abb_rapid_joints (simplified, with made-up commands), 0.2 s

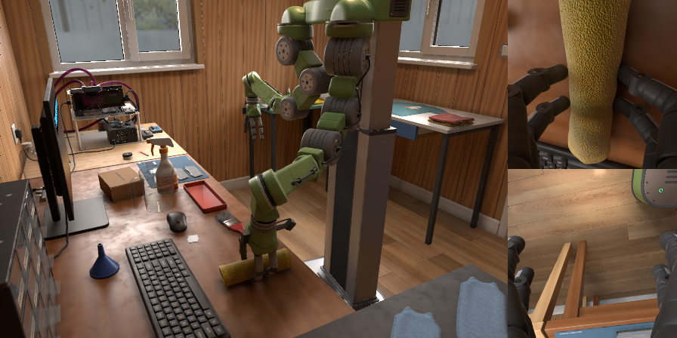R joints 72 -51 85 77 122 145 -39, 173 -473 115, 0 0 -100, 0 100 0, 126, tips 18 -74 147, 18 74 147, -18 74 147, -18 -74 147. L joints 42 7 49 38 147 131 9, 454 446 30, 3 -30 -95, -11 95 -30, 47, tips 18 31 147, 18 -31 147, -18 -32 147, -18 31 147. Torso joints 679. Base. Camera 688 1209 597, -27 -89 -35, -95 30 -2
T_ROB_R: MoveAbsJ [71.6,-50.8,84.6,77.4,122.4,144.7,-39.2], v10, fine, tool0;
T_ROB_R: g_MoveTo 126.1;
T_ROB_R: Set_thumb [18.4,-73.8,146.7];
T_ROB_R: Set_index [18.4,73.6,146.7];
T_ROB_R: Set_middle [-18.4,73.6,146.7];
T_ROB_R: Set_ring [-18.4,-73.6,146.7];
T_ROB_L: MoveAbsJ [41.5,7.3,48.5,38.4,146.8,131.2,9.5], v10, fine, tool0;
T_ROB_L: g_MoveTo 46.8;
T_ROB_L: Set_thumb [18.5,31.5,146.8];
T_ROB_L: Set_index [18.4,-31.3,146.6];
T_ROB_L: Set_middle [-18.4,-31.6,146.7];
T_ROB_L: Set_ring [-18.4,31.4,146.9];
Set_torso [678.9];
Set_base [0.0,0.0,0.0];

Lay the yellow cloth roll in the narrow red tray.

T_ROB_L: MoveAbsJ [40.6,5.8,48.8,40.2,146.5,129.8,11.1], v40, fine, tool0;
T_ROB_L: g_MoveTo 35.7;
T_ROB_L: Set_thumb [18.5,23.0,146.8];
T_ROB_L: Set_index [18.4,-23.3,146.6];
T_ROB_L: Set_middle [-18.4,-23.6,146.7];
T_ROB_L: Set_ring [-18.4,22.4,146.9];
Set_base [0.1,-0.1,0.0];
